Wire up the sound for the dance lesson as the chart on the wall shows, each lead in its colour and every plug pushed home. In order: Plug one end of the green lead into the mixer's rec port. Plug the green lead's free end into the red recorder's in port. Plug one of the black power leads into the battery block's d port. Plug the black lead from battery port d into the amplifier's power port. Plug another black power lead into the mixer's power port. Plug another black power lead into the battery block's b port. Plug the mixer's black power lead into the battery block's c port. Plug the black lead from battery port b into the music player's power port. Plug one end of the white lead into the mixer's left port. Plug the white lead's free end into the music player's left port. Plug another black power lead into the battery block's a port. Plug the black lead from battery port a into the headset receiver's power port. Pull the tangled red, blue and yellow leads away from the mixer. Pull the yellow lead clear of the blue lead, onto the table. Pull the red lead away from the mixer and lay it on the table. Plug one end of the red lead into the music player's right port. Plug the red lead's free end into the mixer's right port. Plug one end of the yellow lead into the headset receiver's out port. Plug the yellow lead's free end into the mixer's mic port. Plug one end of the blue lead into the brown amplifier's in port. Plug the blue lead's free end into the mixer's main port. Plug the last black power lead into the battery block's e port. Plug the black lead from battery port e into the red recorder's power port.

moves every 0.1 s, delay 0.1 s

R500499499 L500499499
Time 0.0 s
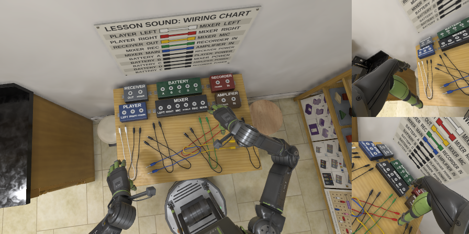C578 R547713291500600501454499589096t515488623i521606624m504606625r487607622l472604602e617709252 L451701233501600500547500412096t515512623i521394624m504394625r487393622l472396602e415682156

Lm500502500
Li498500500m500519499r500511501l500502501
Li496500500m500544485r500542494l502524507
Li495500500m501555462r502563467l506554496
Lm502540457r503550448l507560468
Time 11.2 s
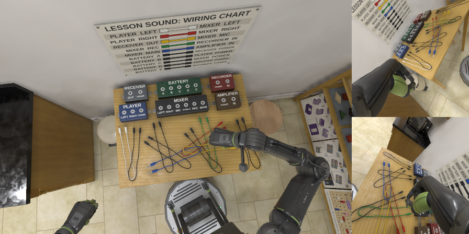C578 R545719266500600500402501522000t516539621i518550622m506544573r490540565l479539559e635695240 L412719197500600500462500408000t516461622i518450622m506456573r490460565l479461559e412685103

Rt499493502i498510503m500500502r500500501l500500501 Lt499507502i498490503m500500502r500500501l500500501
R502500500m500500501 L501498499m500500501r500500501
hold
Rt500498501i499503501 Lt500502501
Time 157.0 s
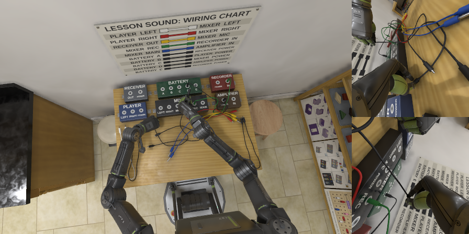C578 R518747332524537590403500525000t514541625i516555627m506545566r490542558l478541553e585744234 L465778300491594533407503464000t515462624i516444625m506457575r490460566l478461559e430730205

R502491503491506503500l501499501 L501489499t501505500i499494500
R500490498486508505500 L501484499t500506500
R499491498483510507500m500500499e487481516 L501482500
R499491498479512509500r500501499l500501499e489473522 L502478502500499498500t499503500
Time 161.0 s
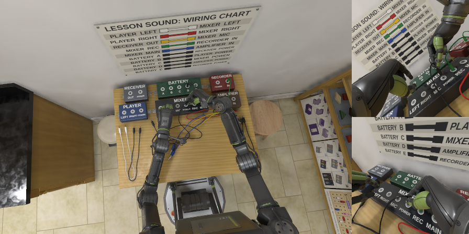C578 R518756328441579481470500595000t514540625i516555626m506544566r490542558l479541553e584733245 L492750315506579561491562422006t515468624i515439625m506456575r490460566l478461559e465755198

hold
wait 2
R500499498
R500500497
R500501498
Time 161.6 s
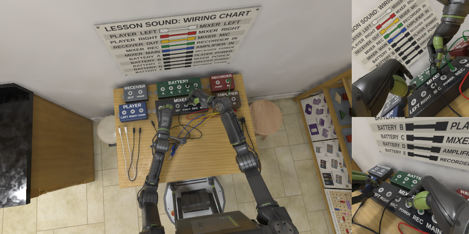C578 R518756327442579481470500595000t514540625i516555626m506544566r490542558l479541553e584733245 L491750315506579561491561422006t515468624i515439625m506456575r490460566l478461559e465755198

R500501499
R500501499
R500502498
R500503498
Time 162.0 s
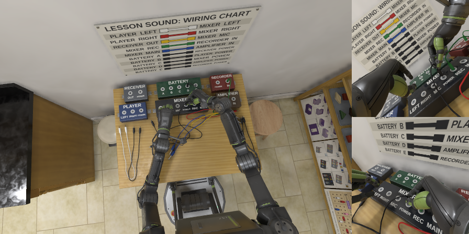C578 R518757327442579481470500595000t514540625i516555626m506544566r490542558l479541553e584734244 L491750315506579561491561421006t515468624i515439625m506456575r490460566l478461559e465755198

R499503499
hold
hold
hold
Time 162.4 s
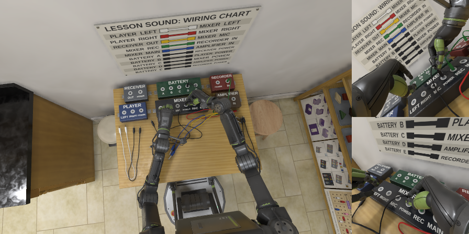C578 R518758327441579482470500595000t514540625i516555626m506544566r490542558l479541553e583734244 L491750315506579561491561421006t515468624i515439625m506456575r490460566l478461559e465755198

R500503499
R500504499m500500501r500500501
R500505499l500499501
R500506499m500500502
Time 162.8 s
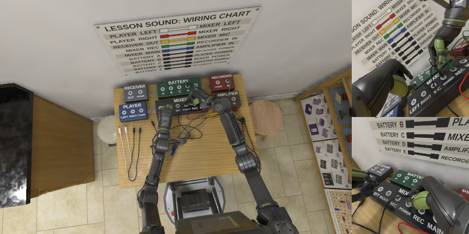C578 R518759328441579482470500595000t514540625i516555626m506544566r490542559l479541553e583734244 L491750315506579561491561421006t515468624i515439625m506456575r490460566l478461559e465755199

R500507498r500499501
R500508497l500500501
hold
hold
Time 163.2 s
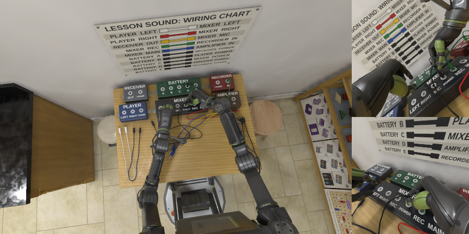C578 R517759328441579482470499595000t514540625i516555626m506544568r490541560l479540554e583734244 L491750315506579561491561422006t515468624i515439625m506456575r490460566l478461559e465755199

hold
R500506498
hold
hold
hold
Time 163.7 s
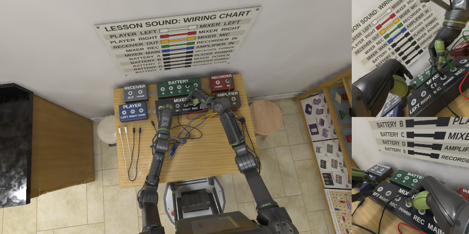C578 R517759328441579482470499595000t514540625i516555626m506544568r490541560l478540554e583734244 L491750315506579561491561421006t515468624i515439625m506456575r490460566l478461559e465755199

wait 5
R501508497
R501510497
R501512497
R501514497
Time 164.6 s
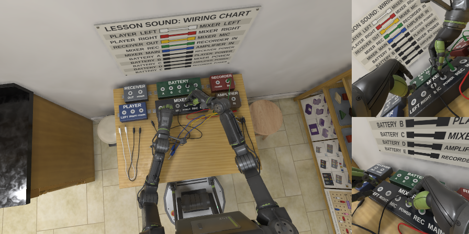C578 R517760328441579482470499595000t514540625i516555626m506544568r490541560l478540554e583734244 L491750315506579561491561422006t515468624i515439625m506456575r490460566l478461559e465755199

R501515497
R501517497
Rt501511496i502488496
hold
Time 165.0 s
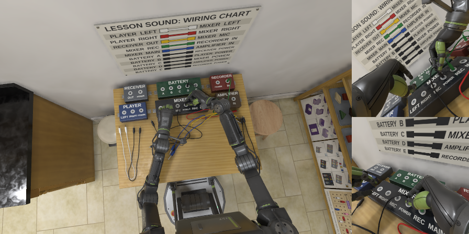C578 R517761328440578483470498595000t515540625i516554626m506544568r491541559l478540554e583734244 L491750315506579561491561422006t515468624i515439625m506456575r490460566l478461559e465755199

hold
hold
R500507495t501513496i502486495m500500499r499501501l500500499 L499494498500501500500
R500503495r499501500 L498489496499501500500
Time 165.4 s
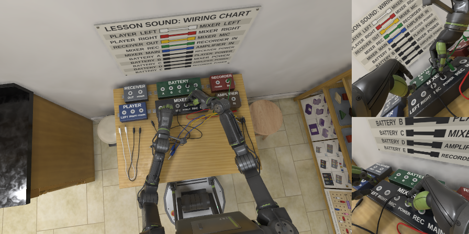C578 R518761328441579483470499595000t515539625i516554626m506544568r491541558l478540554e583734244 L492750315506579561491561422006t515468624i515439625m506456575r490460566l478461559e465755199

R500502496t501508497i502492497m500499501r500500502l501500500 L496486493498502500500
R500500497t500497499i500503499m500499505r500498504l500500503 L495486489497503500500
Rt500489499i499510499m500500506r500499507 L493485485495505501500
R500498497t500488500i498511499m500500505r500499506l500500503 L491484483494506501500
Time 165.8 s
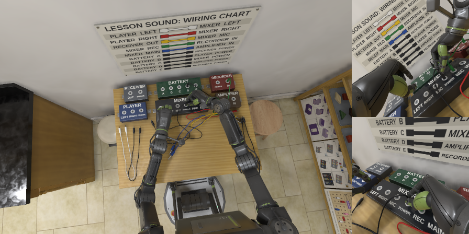C578 R518761328442579482470500595000t515539625i517555626m506543569r490541559l479540555e583734244 L490745312508581558489559420006t515468624i515439625m506456575r490460566l478461559e461754199

R503495498r500500506 L490484481493506501500
R506493500t500497500i499504500r500501505l500500502 L489484479492507502500
R510488502r499500504 L488484477492508502500
R513483502t500504500i500496500l501499502 L488485476492509502500
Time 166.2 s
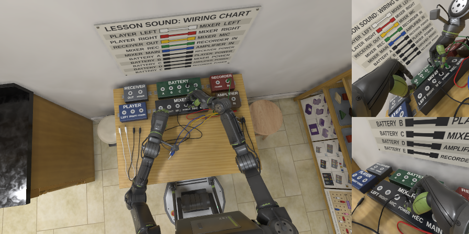C578 R519759328442579481470500595012t515528624i515566625m506544574r490540565l478540558e584734244 L486738304511586549480550416006t515468624i515439625m506456575r490460566l478461559e449749200

R513479499501498499500t501506499i501496499r500500499l501499501 L488485475491509503500
R513477494501496497500t500503500i500497500 L488485475491508503500
R520475489502493495500t500503499i500497499e521492506 L488486475491508503500
R528473485504490492500t500499501i500500501e534488508 L488487475491509504500
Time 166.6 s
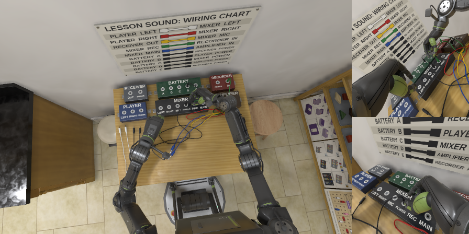C578 R524751327444581481467500594005t515533624i516562625m506543574r490540566l479539560e588732246 L480733293513592536467539414006t515468624i515439625m506456575r490460566l478461559e438742199

R535471481505488490500t500503499i500497499e538486507 L488487476492509504500
R539471478505486489500t500498500i500502500 L488488476492508504500
R542472476507485488500t500499500i500501500 L488487475492508504500
R542474475508484488500 L489488475492509504500
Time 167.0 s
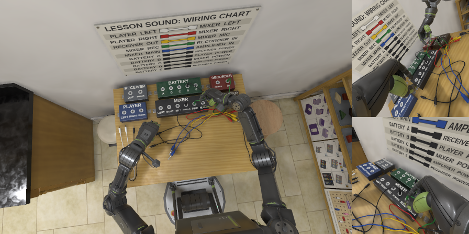C578 R538740320460589478452499588003t515534624i516560624m506544574r490540566l479539560e603728248 L475728282512597523455526415006t515468624i515439625m506456575r490460566l478461559e429734198

R543476475508484488500i500500501 L489488475492508505500
R543476475508484489500e535485496 L488489476492508505500
R543477475509484490500e536485493 L489490478493507505500
R543478475510485490500 L491492481494507504500
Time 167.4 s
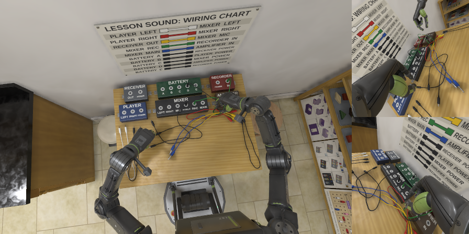C578 R557730309481597484433499574006t515532624i516562626m506544574r490540566l479539560e618723246 L469723271507599511443513419006t515468624i515439625m506456575r490460566l478461559e423727197

R539480476509486491500 L493493483495506504500
R535483479508487493500 L493494485496504503500
R528487483507490495500 L495495488496504502500
R520491487505493496500 L496496491497503502500
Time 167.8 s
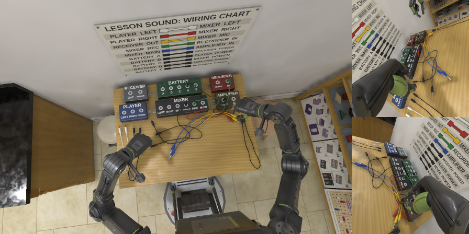C578 R575722300496600495419499559006t515532624i516562626m506544574r490540566l479539560e632719241 L466720263502600503435504424006t515468624i515439625m506456575r490460566l478461559e419723196

R511495493502496498500 L498497495
hold
L500499499
hold
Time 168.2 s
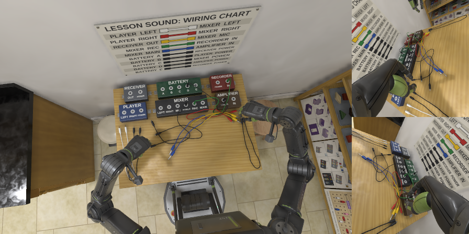C578 R581719297500600500415500553006t515532624i516562626m506544574r490540566l479539560e636717238 L464719261500600500433500425006t515468624i515439625m506456575r490460566l478461559e418721196

hold
hold
L500499498
hold
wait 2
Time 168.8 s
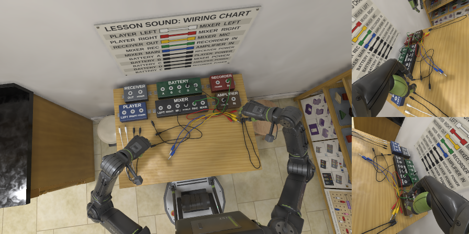C578 R580719297500600500415500553006t515532624i516562626m506544574r490540566l479539560e636717239 L464719260500600500433500425006t515468624i515439625m506456575r490460566l478461559e418721196

B503500500
B513500500
B526500500
B536500500
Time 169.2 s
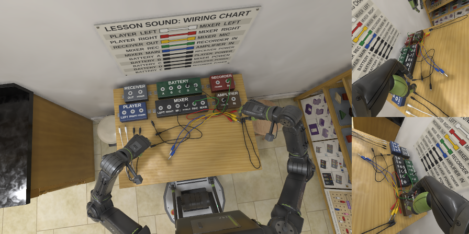C578 R580719299500600500415500553006t515532624i516562626m506544574r490540566l479539560e636717241 L464718262500600501433501425006t515468624i515439625m506456575r490460566l478461559e418721198

R499502506 L499502506499501500500 B541500500
B541500500
B534500500
B523500500
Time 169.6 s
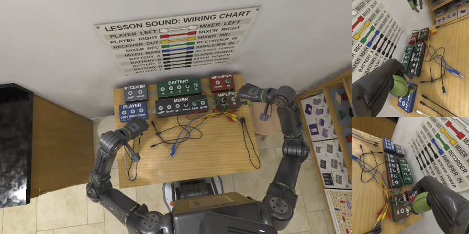C578 R577720319500600499415500553006t515532624i516562626m506544574r490540566l479539560e633717258 L461720283500600500433500426006t515468624i515439625m506456575r490460566l478461559e416721215

hold
hold
R501498495501500500500
hold
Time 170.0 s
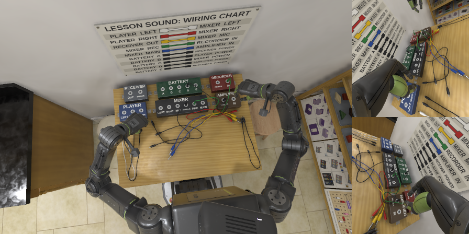C578 R577719320500600500415500553006t515532624i516562626m506544574r490540566l479539560e633717263 L461719284500600500433500426006t515468624i515439625m506456575r490460566l478461559e414721220

hold
hold
hold
hold
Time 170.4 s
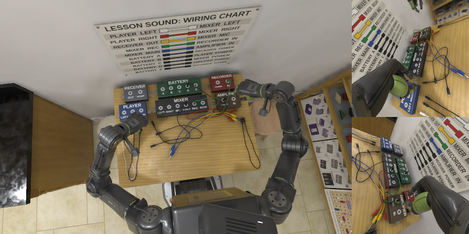C578 R577720322500600500415500553006t515532624i516562626m506544574r490540566l479539560e632717263 L461719285500600500433500426006t515468624i515439625m506456575r490460566l478461559e415721221

hold
R500498498
R500499499 L501498499t500501500i500498500
L503495501501496503500
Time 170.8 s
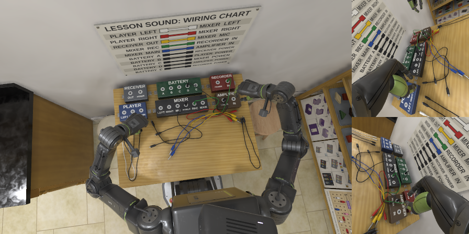C578 R577719321500600500415500553006t515532624i516562626m506544574r490540566l479539560e633717263 L461719285500600500433500426006t515468624i515439625m506456575r490460566l478461559e415721221

L506492502502492506500
L510496501503487509500e497487509
L514504502503483512500e498485512
L516512503503480515500e502483519
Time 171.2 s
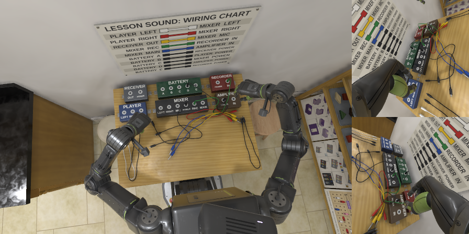C578 R577719321500600500415500553006t515532624i516562626m506544574r490540566l479539560e633717263 L463718286489599502445496417007t515469624i516437625m506456575r490460566l478461559e414718224

L518519505502477517500e509482529
L519524506500476518500e516483537
L519528506499476517500e524484541
L517530505498478516500e527484539
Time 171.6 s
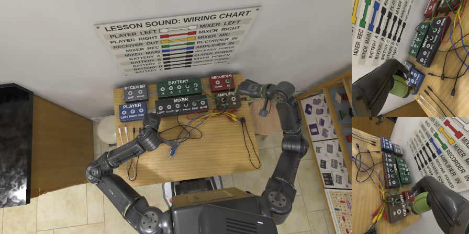C578 R577719321500600500415500553006t515532624i516562626m506544574r490540566l479539560e633717263 L470727288464593494479486403007t515469624i516437625m506456575r490460566l478461559e418710236

L515531504496481514500e525475536
L514536504495482513500e526471534
L512544504494481513500e534478533
L510546504494483511500e535490527
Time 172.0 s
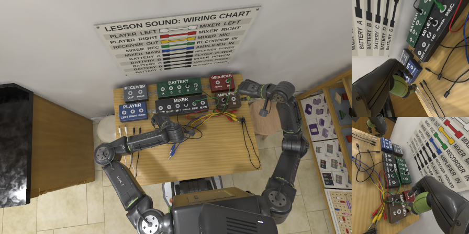C578 R577719321500600500415500553006t515532624i516562626m506544574r490540566l479539560e633717263 L476742290449583475513479403007t515469624i516437625m506456575r490460566l478461559e429701252

L508543503495488507500e528499518
L505536501497492504500e522502512
L502529499499496502500e516501508
L500522498499498501500e510500505
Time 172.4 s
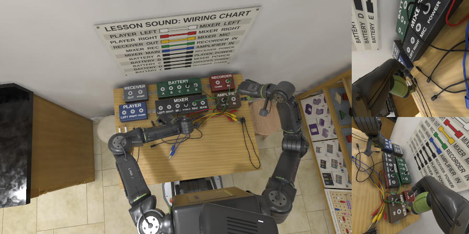C578 R577720321500600500415500553006t515532624i516562626m506544574r490540566l479539560e633718263 L479760292446575461532475409007t515469624i516437625m506456575r490460566l478461559e442699261

L500517498e506500503
L500510499e504500502
hold
hold
